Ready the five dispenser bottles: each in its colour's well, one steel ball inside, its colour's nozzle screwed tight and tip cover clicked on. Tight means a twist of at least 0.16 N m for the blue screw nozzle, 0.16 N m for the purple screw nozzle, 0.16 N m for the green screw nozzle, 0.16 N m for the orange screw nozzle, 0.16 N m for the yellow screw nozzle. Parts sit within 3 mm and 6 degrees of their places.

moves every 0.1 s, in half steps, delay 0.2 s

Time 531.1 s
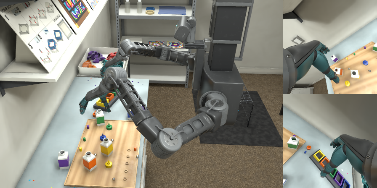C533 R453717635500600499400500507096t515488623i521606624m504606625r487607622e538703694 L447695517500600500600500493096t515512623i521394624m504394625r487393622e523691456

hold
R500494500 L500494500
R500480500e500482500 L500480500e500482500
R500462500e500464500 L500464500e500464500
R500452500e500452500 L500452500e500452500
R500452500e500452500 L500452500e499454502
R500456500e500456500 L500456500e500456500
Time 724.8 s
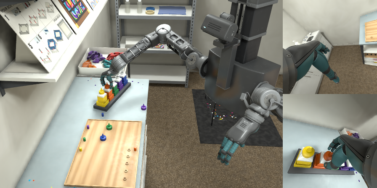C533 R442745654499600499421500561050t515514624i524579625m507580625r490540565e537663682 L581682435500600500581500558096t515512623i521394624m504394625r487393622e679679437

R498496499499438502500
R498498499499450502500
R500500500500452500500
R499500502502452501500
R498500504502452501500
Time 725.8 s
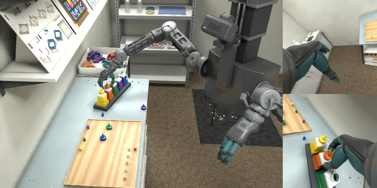C533 R442744654498600499411498455051t515514624i524579625m507580625r490540566e545663686 L581682435500600500581500558096t515512623i521394624m504394625r487393622e679679437

R501500498502414501500
R500500500504402502500
R498500499504394502500
R498500499504392502500
R500502500502408501500
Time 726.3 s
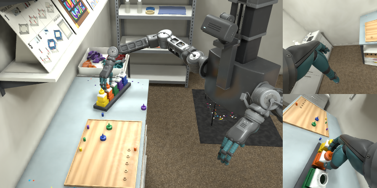C533 R442744654498600499461499408051t515514624i524579625m507580625r490540566e536676684 L581682435500600500581500558096t515512623i521394624m504394625r487393622e679679437

R502502501503446499500
R502502501503478499500
hold
hold
hold
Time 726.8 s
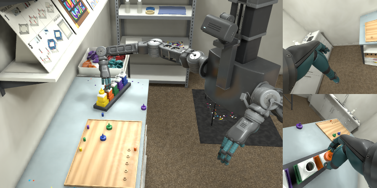C533 R442744653497600498524499403051t515514624i524579625m507580625r490540566e521685672 L581682435500600500581500558096t515512623i521394624m504394625r487393622e679679437

R499502502503502497500t500510500i500491500m500490500
R499500502504504495500t500512500i500488500m500488500
Rt500511500i500488500m500488500
R500500500501504498500t500510500i500489500m500489500
R500502500501504498500t500499500i499500500m499499500
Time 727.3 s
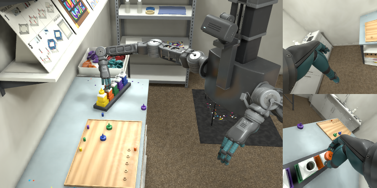C533 R442744653499600500523500403035t515521624i524571625m507572625r490540566e521685672 L581682435500600500581500558096t515512623i521394624m504394625r487393622e679679437

R499502502501512498500t501507498i499498499m499497498r500500499
R501502503500548500500t502516495i499495497m499493496r500500497
R501502503498588499500t503521494i499491497m500490496
R503502503498610499500r500500497
R501500503498612499500t502520495i499490498m500488496r500500497
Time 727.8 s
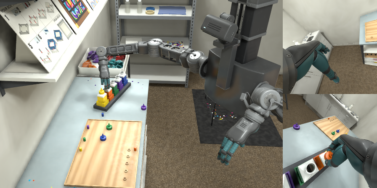C533 R442744653500600501508501400028t514525624i524567625m506568625r490540565e524684675 L581682435500600500581500558096t515512623i521394624m504394625r487393622e679679437

R501500503496602500500
R501502503497588501500r500500497
R502502501498578499500
R502502501498568499500r500501497
R500502500498558499500e509454493
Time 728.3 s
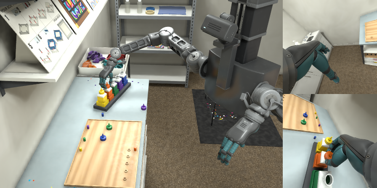C533 R442744654501600499426500433026t514526624i524566625m507568625r490540560e542670686 L581682435500600500581500558096t515512623i521394624m504394625r487393622e679679437

R500502500500554500500
R501502498500554500500t503520494r500501499
R501502498498554499500e491458481
R501502498496554498500e494490493
R500502500498554499500r500501499e500518506
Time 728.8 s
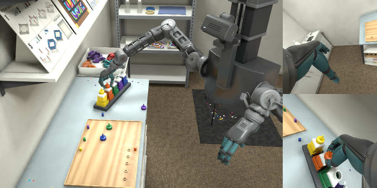C533 R442745654501600498402500480026t514525624i524566625m507568625r490541557e543656684 L581682435500600500581500558096t515512623i521394624m504394625r487393622e679679437

R500502500498554499500e499536513
R502502501498568499500
R500502500499590497500
R501502498501582498500
R501502498500546500500
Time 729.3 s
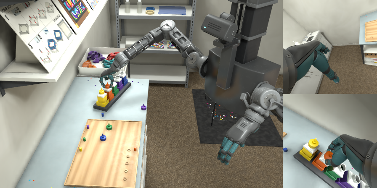C533 R442745654500600496405501531026t515526624i524566625m507568625r490543556e542660684 L581682435500600500581500558096t515512623i521394624m504394625r487393622e679679437

hold
hold
hold
R500502500499514497500
R500502500499530497500
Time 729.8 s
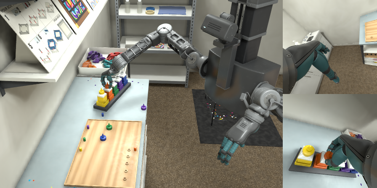C533 R442745654499600496423501564026t515526624i524566625m507568625r490543556e537665683 L581682435500600500581500558096t515512623i521394624m504394625r487393622e679679437

R501502498499538497500
R502502501501538498500
R502502501501538498500
R500502500499538497500
R501502498499538497500
